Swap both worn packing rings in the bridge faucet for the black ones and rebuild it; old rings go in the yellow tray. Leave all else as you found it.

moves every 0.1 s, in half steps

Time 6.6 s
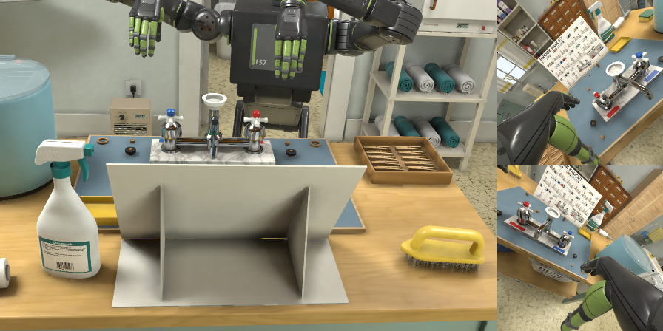C530 R446632631500600500493500400096t515488623i521606624m504606625r487607622l472604602e405613710 L530628597500600500507499600096t515512623i521394624m504394625r487393622l472396602e604604619

R503498501 L503498501
hold
R500498500499500498500
R496498499499502496500
R493498498498502494500e494520500
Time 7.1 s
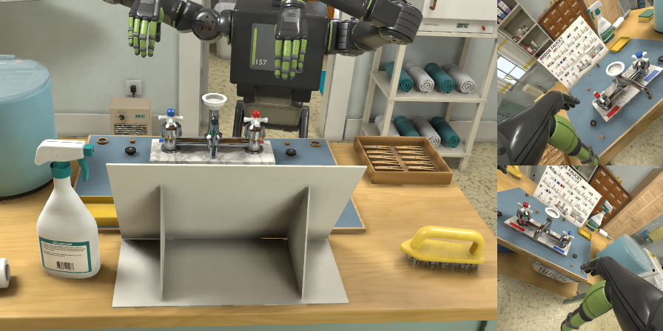C530 R446632631501600500492500400096t515488623i521606624m504606625r487607622l472604602e404615710 L530628597500600501507499600096t515512623i521394624m504394625r487393622l472396602e604604619

R491498499497502492500e494524500
R490500497496502489500e491534499
R490500495497500486500e488544489
R490502491497498486500e488548483
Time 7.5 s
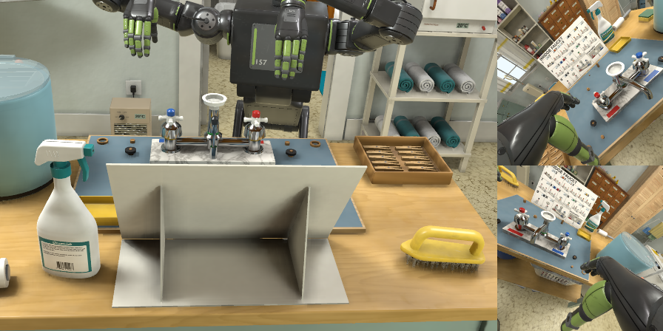C530 R444632630510600498491498400096t515488623i521606624m504606625r487607622l472604602e402622709 L530628597500600501507499600096t515512623i521394624m504394625r487393622l472396602e604604619

R494504487497498486500e490548476
R499504484497496484500e488550472
R506502479497494486500e493550462
R512500475498490488500
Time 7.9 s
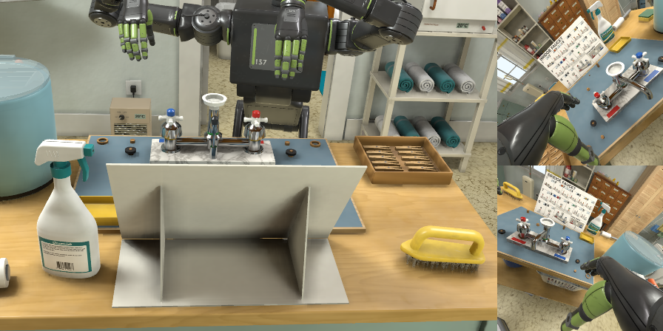C530 R443633626521598496494497400096t515488623i521606624m504606625r487607622l472604602e400633703 L530628597500600501507499600096t515512623i521394624m504394625r487393622l472396602e604604619

R520500472498488488500e497542442
R529496467499484490500e502524444 Le500498500
R537492466498482494500e504512437
R545486465499482498500e508506425
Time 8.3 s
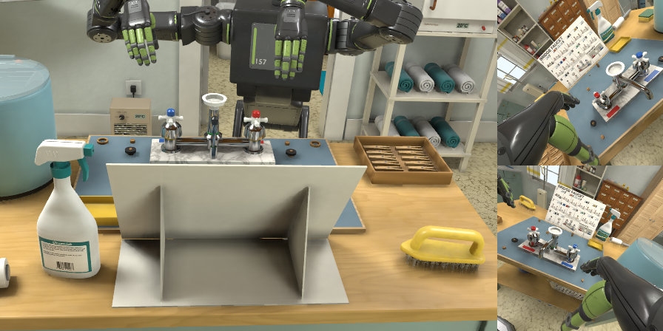C530 R449633619528596498505496400096t515488623i521606624m504606625r487607622l472604602e401640689 L530629597500600501507499600096t515512623i521394624m504394625r487393622l472396602e605604619

R550482468499482503500e512498424
R553478469498480507500e516486425
R554476473499480511500e520476430 Le497500499
R555474477498482513500e523468437
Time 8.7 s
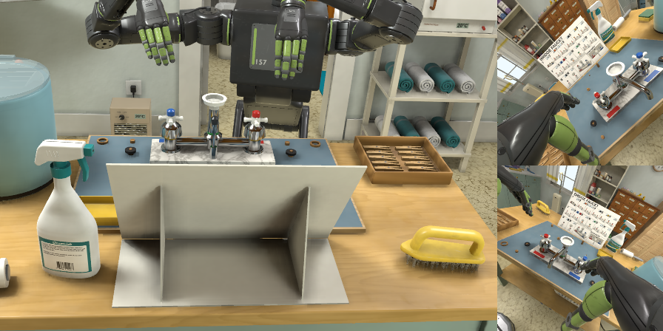C530 R460629613524597502520497402096t515488623i521606624m504606625r487607622l472604602e404637672 L530628597500600501507499600096t515512623i521394624m504394625r487393622l472396602e605604619

R555472481498484513500e525462443
R550472487497486516500e524462452
R545474489497490516500e526458457
R542476492497492516500e521458469
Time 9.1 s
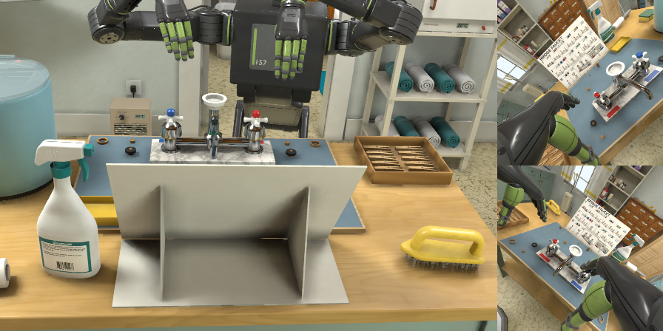C530 R470624609512599502530498405096t515488623i521606624m504606625r487607622l472604602e410629661 L530628597500600501507499600096t515512623i521394624m504394625r487393622l472396602e604604619

R536478494497492516500e521462474
R528480497496494514500e520466478
R523484499498496511500e516474484
R515488501498498507500e511482490
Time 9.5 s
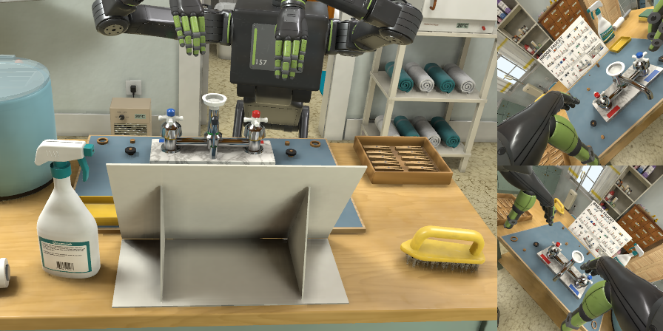C530 R475620608502600501535500406096t515488623i521606624m504606625r487607622l472604602e414621656 L530628597500600501507499600096t515512623i521394624m504394625r487393622l472396602e604604619

R509492501e505490496
R504496501
hold
hold
hold
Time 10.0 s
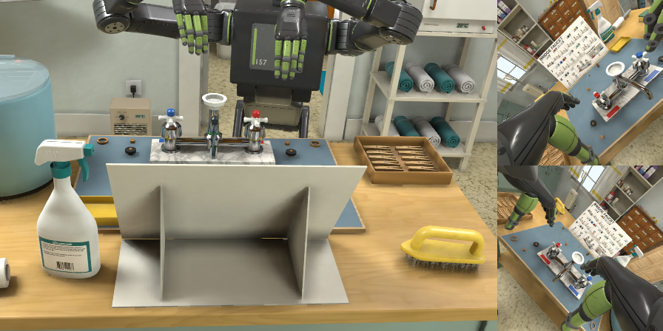C530 R476620607501600500535500406096t515488623i521606624m504606625r487607622l472604602e415620656 L530629597500600501507499600096t515512623i521394624m504394625r487393622l472396602e604604619

hold
R504496505
hold
R503496503
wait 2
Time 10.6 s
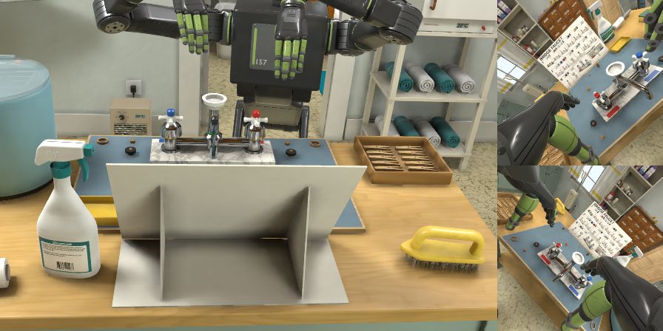C530 R476619608501600500535500406096t515488623i521606624m504606625r487607622l472604602e415620656 L530628597500600501507499600096t515512623i521394624m504394625r487393622l472396602e604604619

B500497501
B502489505
B504478510
R494500500500500500500 B507466514
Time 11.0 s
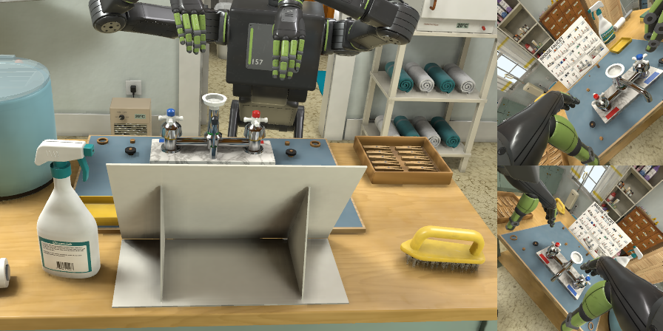C530 R475619607500600500536500407096t515488623i521606624m504606625r487607622l472604602e411620653 L528628597500600500506500600096t515512623i521394624m504394625r487393622l472396602e601604620

B509456518
R492500501 B510449522
B511444524
B511442525
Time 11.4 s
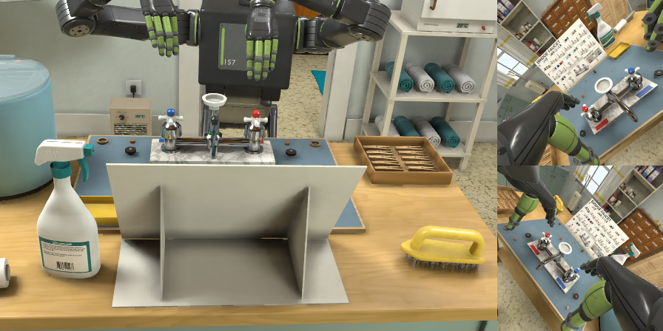C530 R456619599500600500543500410096t515488623i521606624m504606625r487607622l472604602e393620643 L510628593500600501499499600096t515512623i521394624m504394625r487393622l472396602e585604621

B511443525
B511447523
B510452520
B508460517
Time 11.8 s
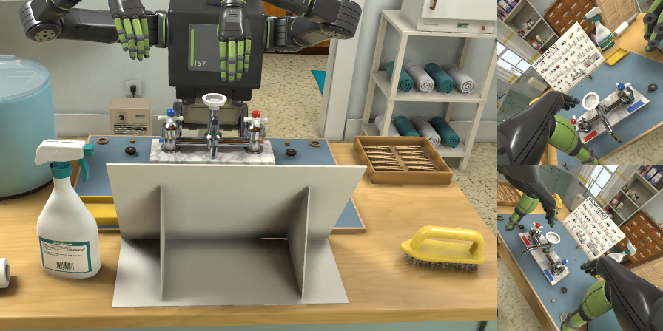C530 R442619592501600500548500412096t515488623i521606624m504606625r487607622l472604602e375619630 L496629589500600501493499600096t515512623i521394624m504394625r487393622l472396602e567604622

B505470513
B503481508
hold
hold
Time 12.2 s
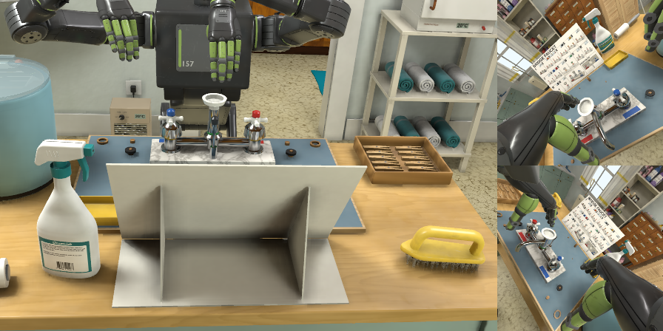C530 R436619589500600500550500414096t515488623i521606624m504606625r487607622l472604602e368619625 L490628587500600501490499600096t515512623i521394624m504394625r487393622l472396602e561604622

hold
hold
hold
hold
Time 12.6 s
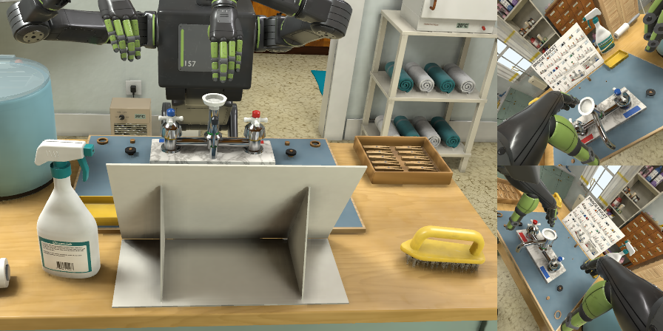C530 R436619589500600500550500414096t515488623i521606624m504606625r487607622l472604602e368619625 L490629587500600501490499600096t515512623i521394624m504394625r487393622l472396602e560604622

hold
hold
L503498503
hold
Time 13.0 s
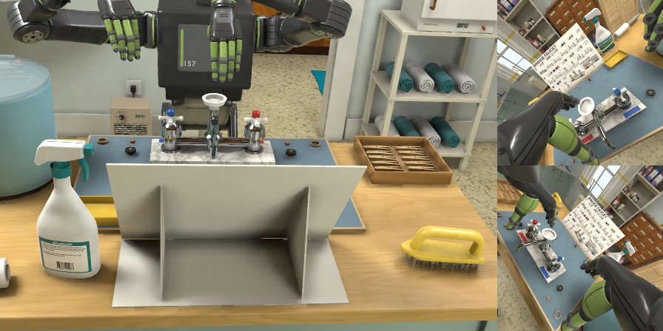C530 R436619589500600500550500414096t515488623i521606624m504606625r487607622l472604602e367619625 L490628587500600501490499600096t515512623i521394624m504394625r487393622l472396602e560604622

Li501500500r500511501l500502501
Li502500500m501500500r500542494l502524507
Lm502500500r502564467l506554496
Li502500500r503553448l507562468
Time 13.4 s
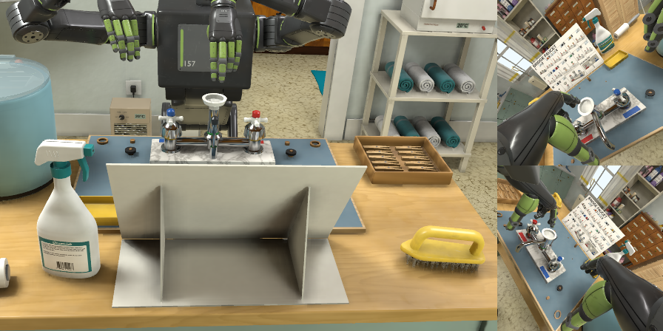C530 R436619589500600500550500414096t515488623i521606624m504606625r487607622l472604602e367619625 L490629587500600501490499600096t515512623i523395624m505394625r488448604l476435606e560604622

Lr502525453l504539454
Lr501504475l502513464
hold
Lr500500497
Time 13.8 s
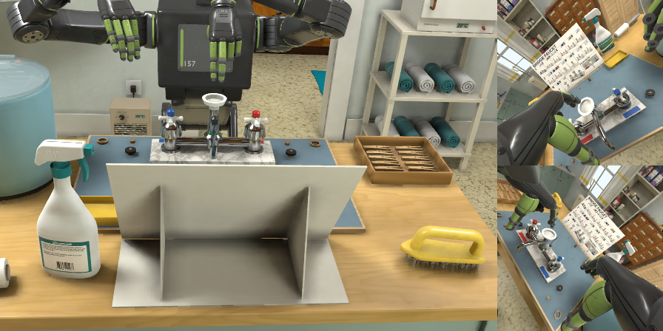C530 R436619589500600500550500414096t515488623i521606624m504606625r487607622l472604602e367619625 L490629587500600501490499600096t515512623i524395624m506394625r490460568l478461564e560604622

Ll501500498
Ri501500500r500489501l500498501
Ri502500500m501500500r500458494l502476507 Ll500500498
Rm502500500r502436467l506446496 Ll500500498
Ri502500500r503447447l507438468
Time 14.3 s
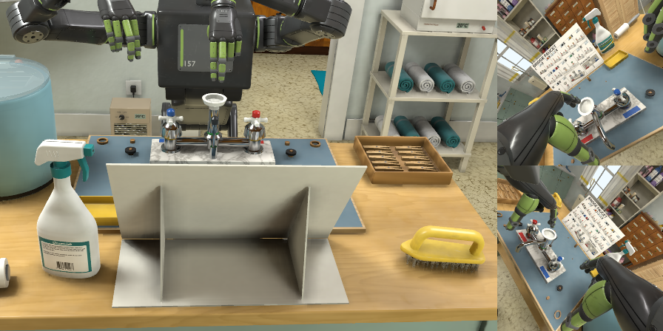C530 R436619589500600500550500414096t515488623i523605624m505606625r488552605l476565606e367619625 L490629587500600501490499600096t515512623i524395624m506394625r490460566l479461561e560604622

Rr502475453l504461454
Rr501496475l501488464 Ll500500499
Rl501500483
Rr500501497l501500495
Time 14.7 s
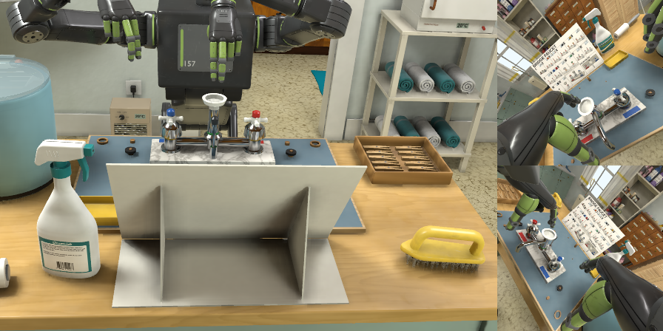C530 R436619589500600500550500414096t515488623i524605624m506606625r490540568l478539563e367619625 L490629587500600501490499600096t515512623i524395624m506394625r490460566l478461560e560604622

Rl501500496e494492508
Rl500500498e485478524
Re483470531
Re484470533
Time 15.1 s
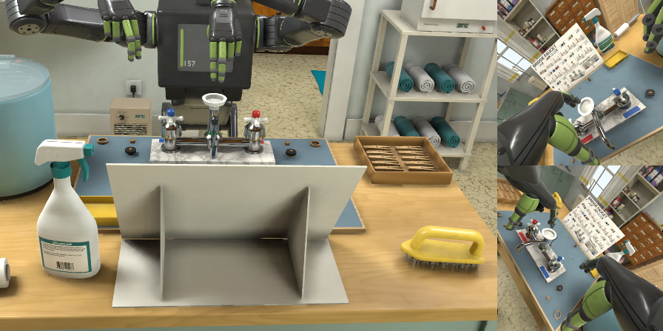C530 R436619589500600500550500414096t515488623i524605624m506606625r490541566l479539560e365615629 L490629587500600501490499600096t515512623i524395624m506394625r490460566l478461560e560604622

Re488470532
Re490470531
Re491470530
Re493470530
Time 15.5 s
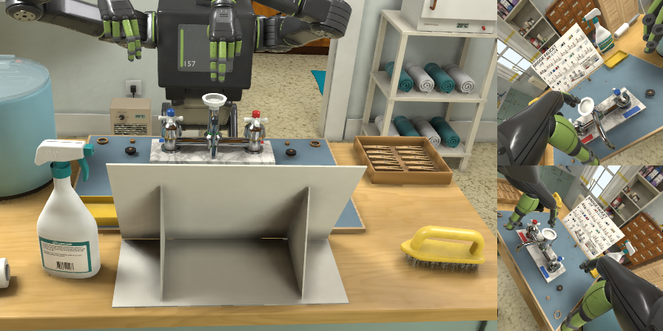C530 R436619589500600501550500414096t515488623i524605624m506606625r490541566l478539560e363609636 L490628587500600501490499600096t515512623i524395624m506394625r490460566l478461560e560604622

Re496468531
Re496470531
Re498470530
Re501472527
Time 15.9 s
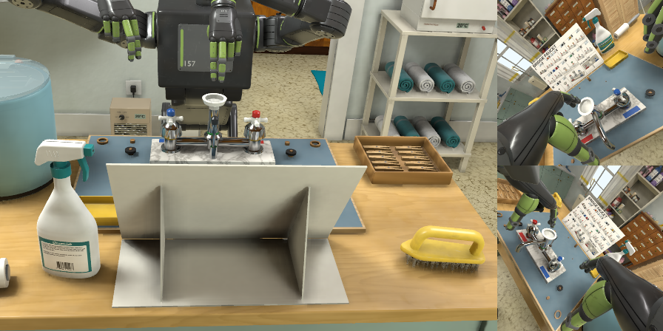C530 R436620589500600501550500414096t515488623i524605624m506606625r490541566l478539560e362602642 L490628587500600501490499600096t515512623i524395624m506394625r490460566l478461560e560604622

hold
hold
R506496500t500501500i500499500m500499500 L504496501500502500500t500499500i500501500m500501500
R520494489498494501500t500512501i500485501m500488500 L511494496500514500500t500488501i500515501m500512500e520496510
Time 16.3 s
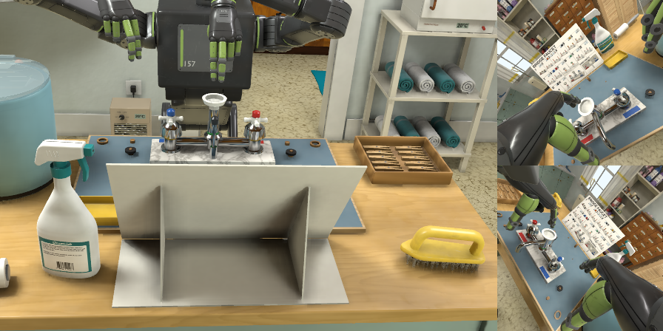C530 R437619588500600501551500414096t515488623i524604625m506606625r490541566l478539560e363600644 L490628587500600501492499600096t515512623i524396625m506394625r490460566l478461560e560604622

R538492476498490501500 L523490492500528500500e541496520
R563500461500484500500t500514501i500487500m500488500 L539490484498534501500t500486501i500513500m500512500e553512520
R581512447500478500500t500512500i500496500m500488500 L551496476498534501500t500488500i500504500m500512500e556528517
R585528441500476500500t500506500i500495500m500490500 L559502469501534502500t500494500i500505500m500510500e558538516
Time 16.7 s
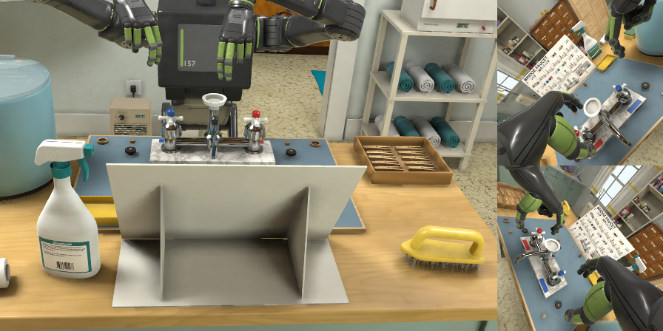C530 R448620580500600500560500420072t515503624i524589625m506591625r490541566l478539560e371596635 L497627584501600500513500599072t515497624i524411625m506409625r490460566l478461560e570606626

R580544445498476501500t500506500i500495500m500495500 L562508466501536502500t500494500i500505500m500505500e557542518
R567560454497476499500t500504500i500498500 L562516466498536501500t500496500i500502500e551552514
R552570465497478499500t500512499i500496500m500497499r500500498l501500498 L558524472498534501500t500488499i500504500m500503499r500499498l501499498e544556512
R529564480497482499500t500503500m500497500r500500499l501500500 L545534478498534501500t500497500m500503500r500500499l501500500
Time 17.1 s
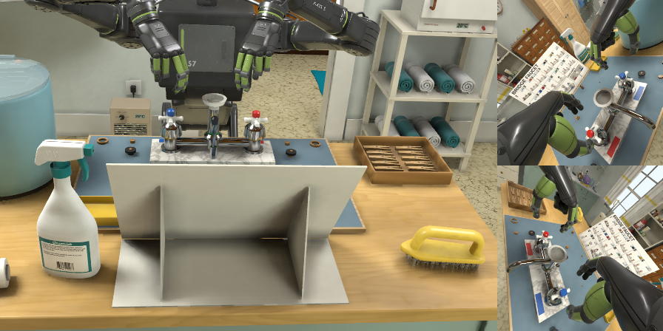C530 R464634569500600500574500433056t515514624i524584625m506584625r490541565l479539559e381599624 L512632576500600500542500591056t515486624i524416625m506416625r490460565l479461559e581617629

R513548494500486500500t500498500i500499500m501499500r500499500 L533540485499534498500t500502500i500501500m500501500r500500501
R503524501r500500501l500500501 L518534492499534498500r500500501
L508524497500532500500
L501512502498522501500
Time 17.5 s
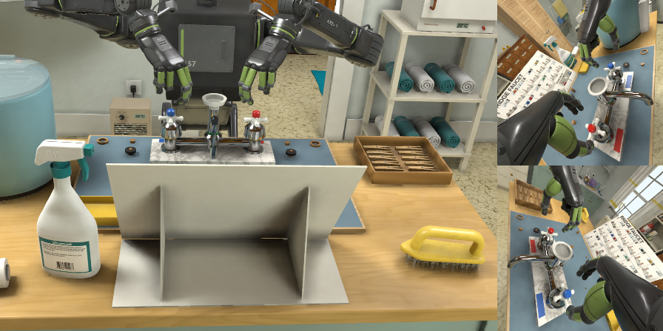C530 R465639569500600500577501437060t515510624i524584625m507584625r490540566l479539560e381602621 L515639574500600500562500578060t515491624i524416625m506416625r490460566l479461560e586625631

hold
L501498502500500500500
L501498502
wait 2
R498498501
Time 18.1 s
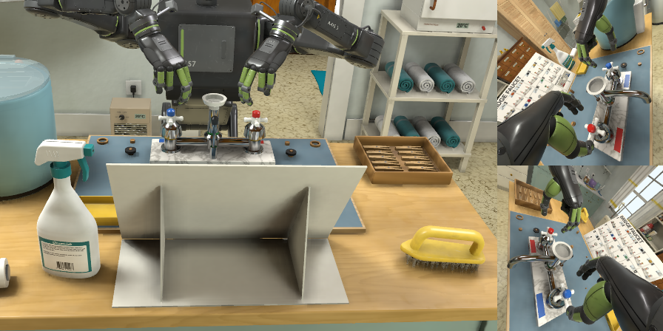C530 R465639569500600500577500437060t515509624i524584625m507584625r490540566l479539560e381602621 L515639574500600500563500578060t515491624i524416625m506416625r490460566l479461560e586626631

L499496504
hold
R499498503
hold
hold
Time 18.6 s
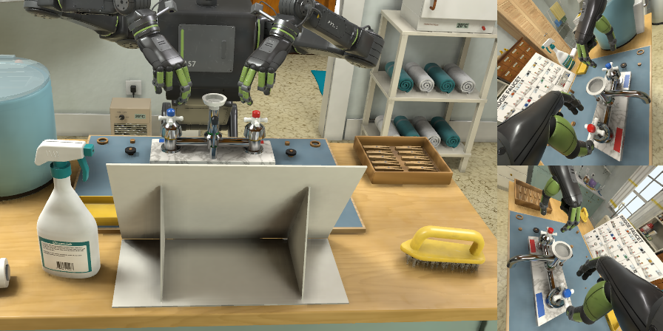C530 R464639569500600500577500437060t515509624i524584625m507584625r490540566l479539560e381603621 L515639574500600500563500578060t515491624i524416625m506416625r490460566l479461560e586625631

R500518506t500513500i500488500m500488500 L502518499t500487500i500512500m500512500
R501538508e491508503 L504538499
R500542506t500507500i500492500m500492500 L502544499500498500500t500493500i500508500m500508500
R499532504497500499500t501509499i499496499m499497499r500500499l500500499 L501534502t501491499i499503499m500503499r500500499l500500499
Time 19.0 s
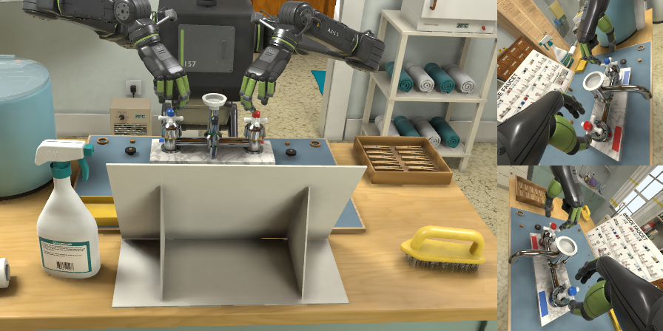C530 R464645569500600500577500437038t515520624i524573625m507574625r490540566l479539560e380604622 L516645574500600500563500578038t515480624i524427625m506427625r490460566l479461560e587629632

R499522504t500502500i500498500m500498500r500499500l501500500 L501524502500498500500t500498500i500502500m501502500r501500500l500499500
R499514504t501508499i500495499m500495499r500500499l500500499 L501516502t501492499i500506499m500505499r500500499l500500499
R501506502t500499500i500499500m500498500r500500501l500500501 Lt500501500i500501500m500502500r500500501l500500501
Rt500508498i500496499m500497499r500500499l500500499 Lt500492498i500503499m500504499r499500499l500500499
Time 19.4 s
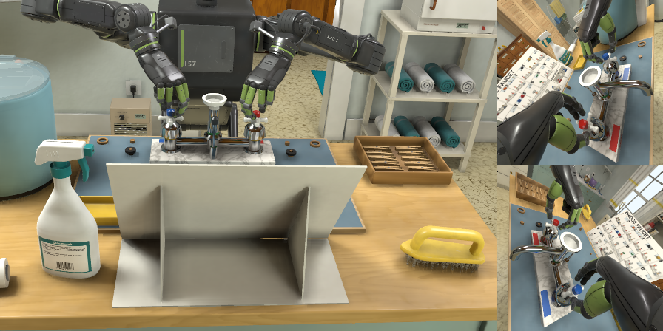C530 R465649570500600500577499437030t516525624i524570625m507571625r490540565l479539559e379606621 L516649574500600500562500578030t516475624i524430625m506429625r490460566l479461559e588631632

Rt499497501i500501501m500501501r500500501l500500501 L499498503t499503501i500498501m500499501r500500501l500500501
hold
R499498503t500501501i500497501m500497501 Lt500499501i500503501m500503501
R501500502i500495500m500495500 L501500502i500505500m500505500
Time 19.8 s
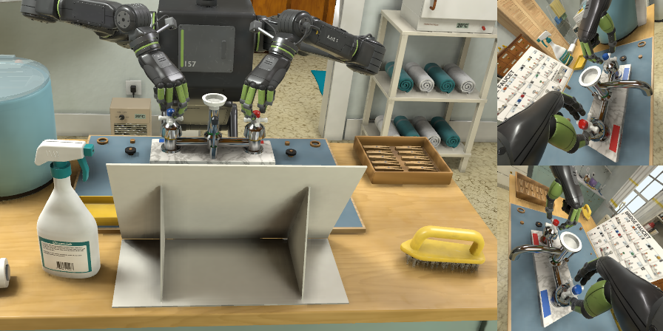C530 R465649570500600500577499437031t515524625i524570626m506570625r490540566l478539560e379606621 L516650574500600500562500579031t515476625i524429626m506430625r490460566l479461560e588631632

Rt500506500i500494500m500495500 Lt500494500i500506500m500505500
R501500502t500505500i500494500m500495500 L501500502t500495500i500506500m500505500
Rt500504500i500494500m500495500 Lt500496500i500506500m500505500
Rt500504500i500494500m500495500 Lt500496500i500506500m500505500
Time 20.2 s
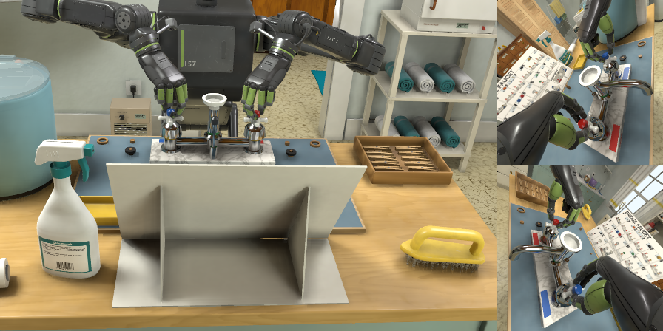C530 R465650570500600500577499437017t515531624i524562626m506563625r490540566l478539560e379606621 L516650574500600500562500578017t515469624i524437626m506437625r490460566l479461560e588631632

Rt500504500i500494500m500495500 Lt500496500i500506500m500505500
Rt499500500m500495500 Lt500498500i500506500m500505500
Rt500502499i500498499m500499499 Lt500494499i499504499m500503499r500500499l500500499
Rt501515495i499493497m499494497r500500498l501500498 Lt502480493i498509496m500508496r500500497l500500498
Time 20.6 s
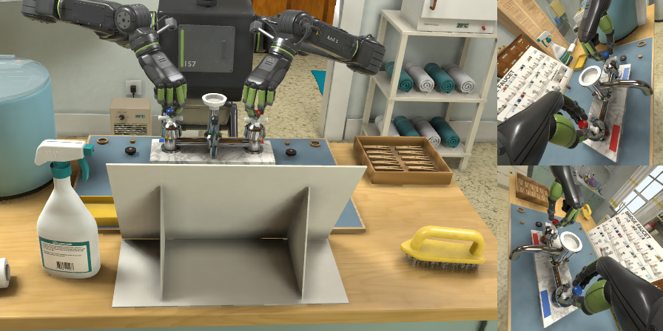C530 R465650570500600500577499437013t515530625i524558626m507559626r490540566l478539560e379606621 L516650574500600500562500579013t515469625i524442626m506441626r490460566l479461560e588631632

R499498503t503529489i497488495m499489494r500500497l501500497 Lt504468485i497514493m499513492l501500497
R499494503t505536484i496483493m499484492 L499494503t504465483i497516493m499515492r500500497
R501490502t504533485r500500497l501500497 L499492503i497517493m499517491r500500497l501499497
R501488502i497482492m499483491r500500497 L499488503t504468485i496518492r500500497
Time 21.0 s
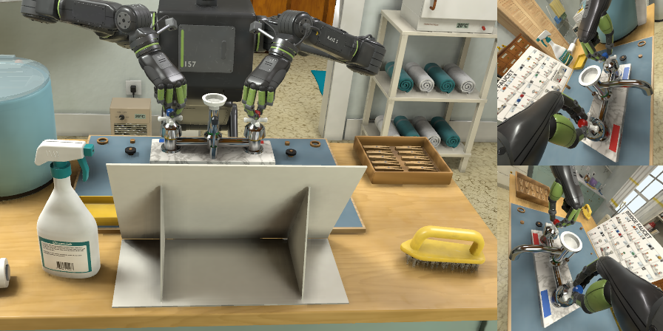C530 R465650570500600500577500437009t516535624i523558625m506560625r490540563l479539557e379606621 L516650573500600500562500579009t515465624i524441625m506440625r490460563l479461557e588631632

Rl501501497 Lr500500497l500500498
R499486503r500500497 L499486504m498518491r500500497l500500498
Ri497487494m500482491l500500498
R501498502t502530485r500501497l500500498 L500498500i499518493r500499497l500499498
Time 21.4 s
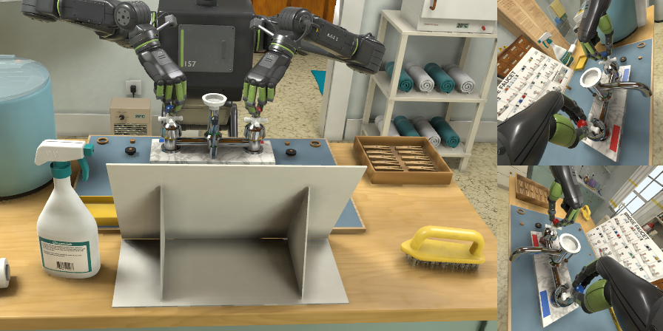C530 R465648570500600499577499436006t516536624i524554624m505560625r490540560l479540554e379605621 L516648574500600500562500579009t516465624i521441625m504441625r491460559l479460554e588630632

hold
Lt503468484i498519492m502513493l500499498
Rt501529486m501481490r500501498l500501499 Lt502470485i495520491r499499499
Li493525489m501508496r499499499
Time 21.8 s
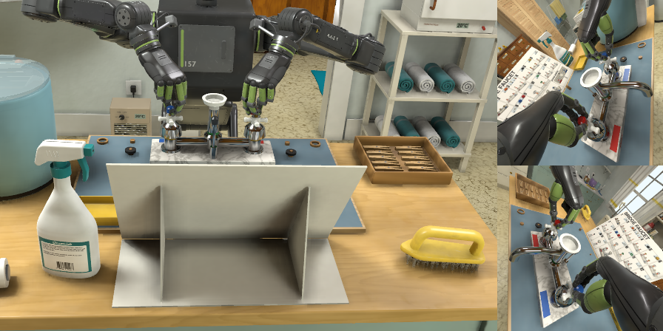C530 R465648570500600500577499437007t516536624i524554624m510561626r490541557l479540552e379605621 L516648574500600500562500578001t516459622i527438626m505448622r490459557l478459552e588631632

hold
Rt502516494i499497499m495487494 Lt502481492i494522492m501503500r500499499l500499499
Rt502492503i501507503m499506503r500499504l500499502 L501498502t500482493i497521492m501499501
R499496503t502480503i503519503m499518503l500498505 Li496526490m501498502r500499499
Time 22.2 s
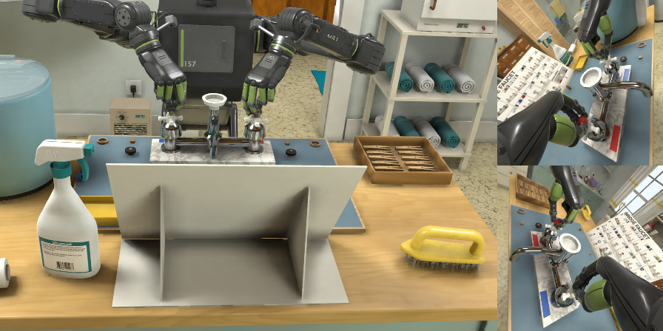C530 R465648570500600500577499437000t514543622i523551623m508553623r491541557l479541552e379605621 L516648574500600500562500579002t517461623i526437627m505450622r490458556l478458551e588631632

Rt501480503i502518502m499516503l500499505 Li494525490r500499499
R501502502i500515500m499515501r500500505l500500503
R501510502i499507500m499506500l500500502
R501510502m499502500r499500504 Lt504479491i491514495m500509495
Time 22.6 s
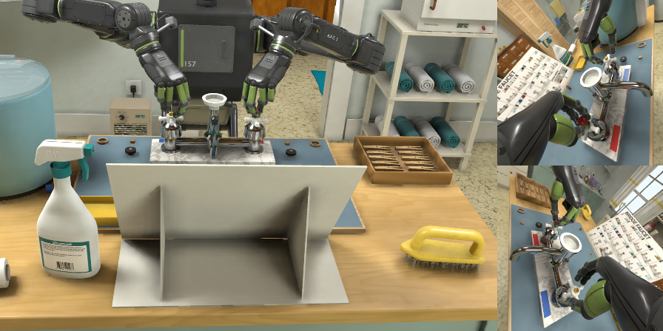C530 R465649570500600500577500437033t515523625i524571625m507572625r491540564l478539557e379605621 L516648574500600500562500579000t511459622i531445625m505443625r490457555l478458551e588631632

R498504501t500499500l500500502
Rr500500502l501500502
Rr500500501 Li491517494m500510496
Lt502479491i492520492m500506497
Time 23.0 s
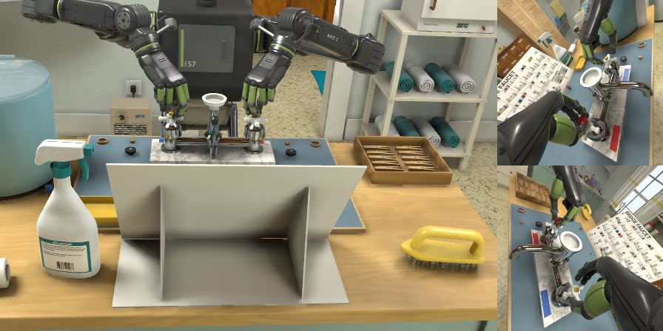C530 R465650570500600500577499437034t515522624i524571625m506571625r490540566l479539559e379606621 L516648574500600500562500579002t515460623i527438628m505448623r490457555l478458551e588631632

hold
Lt500479491m501504498
hold
hold
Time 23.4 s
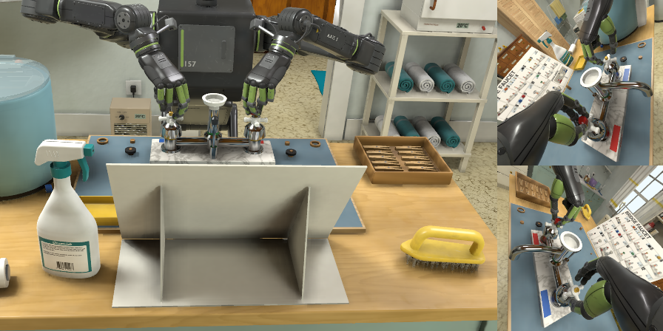C530 R465650570500600500577499437034t515522624i524571625m506571625r490540566l479539559e379606621 L516648574500600500562500579001t514459623i528439627m506448624r490457555l478458551e588631632

hold
R501498502t500505500i500496500m500495500
R501500502 Lt500479491i492520493
Rt500505500i500496500m500495500
Rt500505500i500496500m500495500
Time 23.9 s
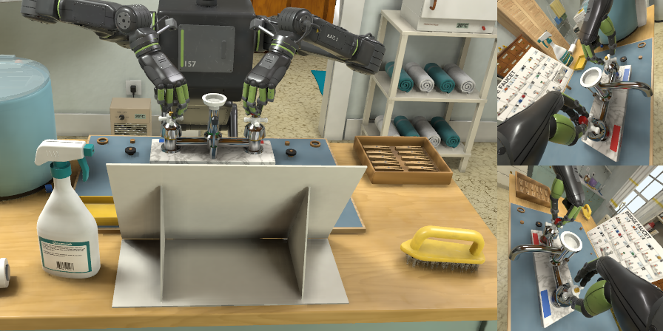C530 R465650570500600500577499437025t515527624i524567625m506567625r490540566l479539559e379606621 L516648574500600500562500579002t514459623i528437628m506447624r490457555l478458551e588631632

Rt500504500i500496500m500495500
Rt500504500i500496500m500495500 Lt499480491i493522492
Rt500504500i500496500m500495500
Rt500505500i500496500m500495500
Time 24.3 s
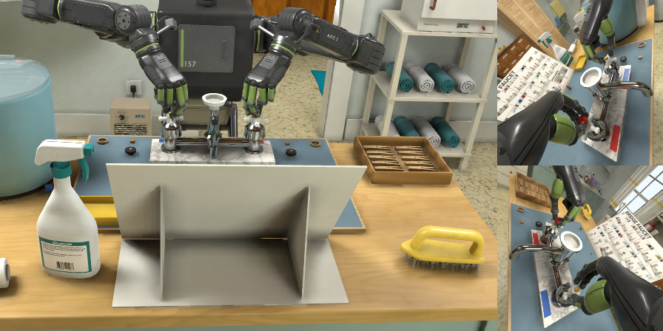C530 R465650570500600500577499437015t515532625i524563625m506561625r490540566l479539559e379606621 L516648574500600500562500579002t514459623i528437628m506447624r490457555l478458551e588631632

Rt500505500i500496500m500495500
Rt500505500i500496500m500495500 Lt498480491m500504498
R501496502t499505499i500496500m500500499
R499494503t499504500i500495500m500500499
